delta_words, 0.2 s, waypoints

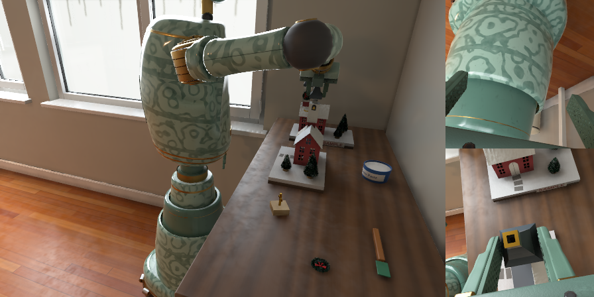R 321 224 960, 19 80 57, 94 0 -33, 39. L -46 696 1309, -6 82 -57, 100 1 -9, 110. Base. Camera 1323, 1 41 91, 100 -1 0

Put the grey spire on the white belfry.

R left 1 down 6 tipaway 0 close 6 L right 0 B500500500
